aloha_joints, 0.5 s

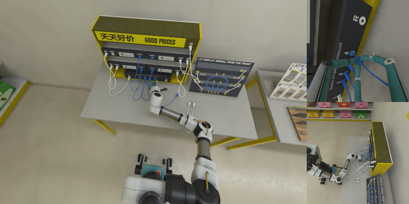R joints 68 16 -81 93 8 -70 -88, 792 86 51, 83 15 -54, -56 21 -80, 5, tips 0 -4 198, 12 5 199, -8 4 199. Torso joints 256. Base. Camera 149 5 960, 45 6 -89, 14 -99 0
[1.189, 0.285, -1.422, 1.630, 0.144, -1.214, -1.537, 0.03, 0.000, -0.004, 0.198, 0.012, 0.005, 0.199, -0.008, 0.004, 0.199, 0.256, 0.000, 0.000, 0.000]

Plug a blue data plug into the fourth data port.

[1.184, 0.293, -1.418, 1.614, 0.131, -1.161, -1.534, 0.07, 0.000, 0.009, 0.192, -0.011, -0.007, 0.189, 0.015, -0.009, 0.188, 0.256, 0.000, 0.000, 0.000]
